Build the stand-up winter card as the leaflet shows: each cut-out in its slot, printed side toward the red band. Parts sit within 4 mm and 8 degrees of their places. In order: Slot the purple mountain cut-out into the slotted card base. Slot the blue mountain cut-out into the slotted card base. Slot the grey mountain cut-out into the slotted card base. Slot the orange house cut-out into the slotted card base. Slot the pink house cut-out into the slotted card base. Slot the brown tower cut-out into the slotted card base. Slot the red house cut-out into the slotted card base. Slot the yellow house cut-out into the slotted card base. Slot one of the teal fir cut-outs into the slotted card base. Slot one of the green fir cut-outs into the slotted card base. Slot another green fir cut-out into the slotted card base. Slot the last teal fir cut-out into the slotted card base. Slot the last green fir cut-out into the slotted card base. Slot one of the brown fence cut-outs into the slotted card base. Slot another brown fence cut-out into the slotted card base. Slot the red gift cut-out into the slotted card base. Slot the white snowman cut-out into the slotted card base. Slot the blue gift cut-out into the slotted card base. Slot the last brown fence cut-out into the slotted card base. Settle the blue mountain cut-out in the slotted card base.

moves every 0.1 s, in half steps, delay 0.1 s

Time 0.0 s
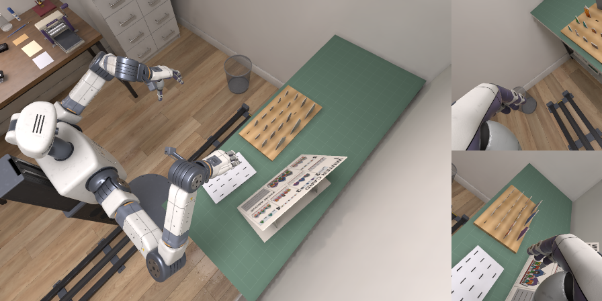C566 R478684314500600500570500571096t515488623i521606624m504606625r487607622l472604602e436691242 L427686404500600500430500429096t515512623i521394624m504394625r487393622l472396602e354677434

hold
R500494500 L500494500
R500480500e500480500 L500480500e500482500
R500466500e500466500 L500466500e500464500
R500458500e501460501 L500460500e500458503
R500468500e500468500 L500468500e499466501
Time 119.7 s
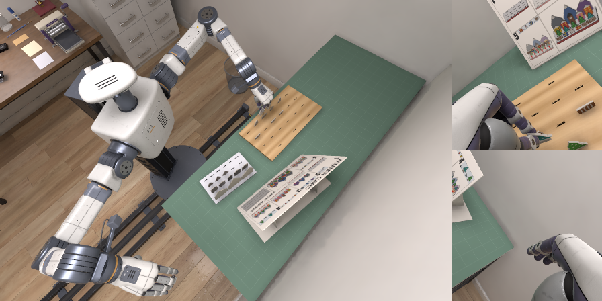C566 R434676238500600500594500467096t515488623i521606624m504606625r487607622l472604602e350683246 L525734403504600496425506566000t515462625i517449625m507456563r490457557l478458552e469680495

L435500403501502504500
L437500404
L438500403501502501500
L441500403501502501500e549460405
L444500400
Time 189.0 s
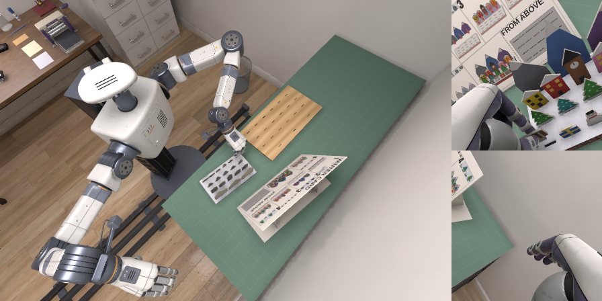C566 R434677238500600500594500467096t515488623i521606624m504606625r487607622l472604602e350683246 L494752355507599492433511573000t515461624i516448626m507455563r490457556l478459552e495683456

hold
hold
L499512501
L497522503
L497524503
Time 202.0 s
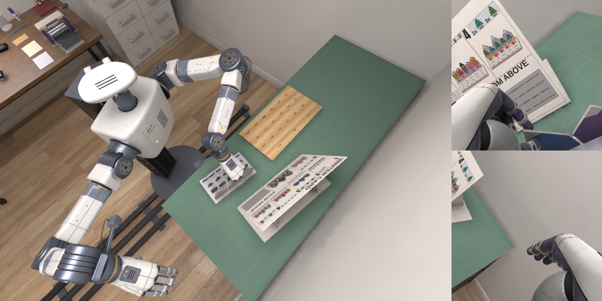C566 R434677238500600500594500467096t515488623i521606624m504606625r487607622l472604602e350683245 L490739319506600493434510574003t515467624i516440625m506456574r490459566l479461559e495671418

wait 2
L499496501
L499492501
L499482501
L499474501
L499462501
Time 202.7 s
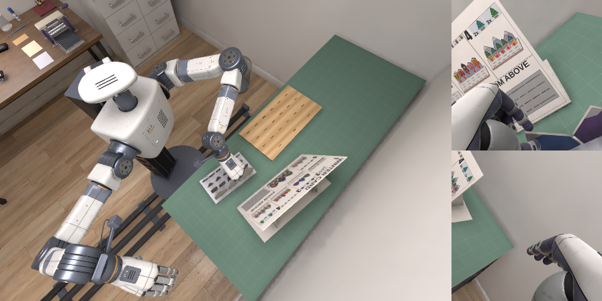C566 R434677238500600500594500467096t515488623i521606624m504606625r487607622l472604602e350683245 L490737319506600493434510574003t515467624i516440625m506456574r490459566l479461559e495671419

L499454501
L499442501e489466511
L496432507e487462516
L486422528e485454536
L472418554e484452557
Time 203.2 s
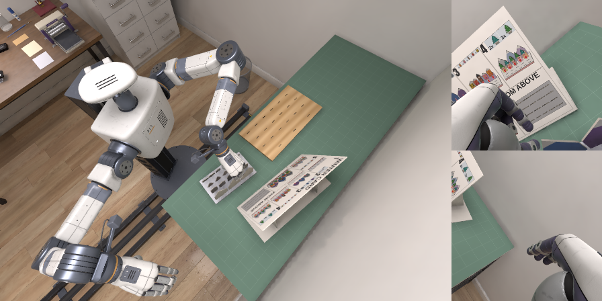C566 R434677238500600500594500467096t515488623i521606624m504606625r487607622l472604602e350683246 L489725320506600493434510574003t515467624i516440625m506456574r490459566l479461559e492664421

L458428577e482456572
L451442590e482466581
L447454597e481472588
L449462595e477478586
L457480578e482488569
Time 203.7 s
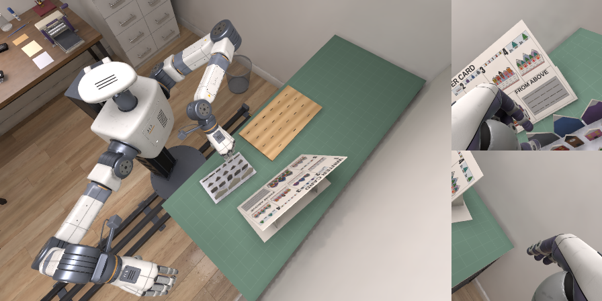C566 R434676238500600500594500467096t515488623i521606624m504606625r487607622l472604602e350683245 L480708338507599492434510574003t515467624i516440625m506456574r490459566l479461559e488654439

L469498557e489498548
L486506528e496500524
hold
L500502500
hold
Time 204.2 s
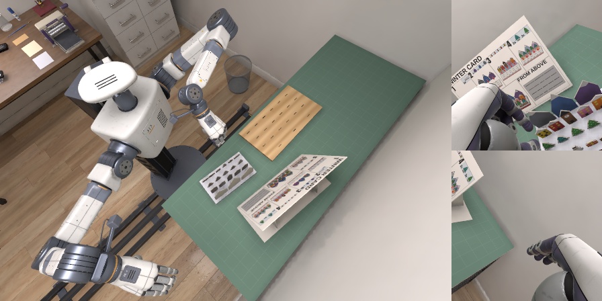C566 R434676238500600500594500467096t515488623i521606624m504606625r487607622l472604602e350683245 L473706350506599492434510574003t515467624i516440625m506456574r490459566l479461559e485653449

hold
hold
hold
hold
hold
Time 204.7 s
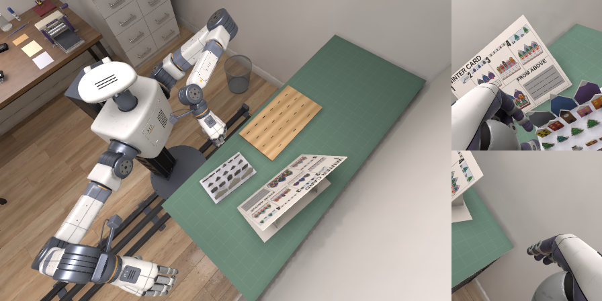C566 R434677238500600500594500467096t515488623i521606624m504606625r487607622l472604602e350683245 L473706350506600493434510574003t515467624i516440625m506456574r490459566l479461559e485653449

hold
hold
hold
hold
hold
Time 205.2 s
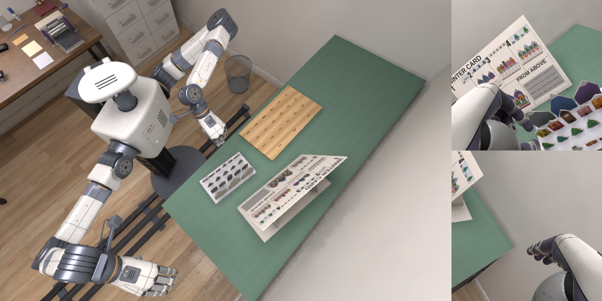C566 R434677238500600500594500467096t515488623i521606624m504606625r487607622l472604602e350683245 L473706350506600493434510574003t515467624i516440625m506456574r490459566l479461559e485653449

done
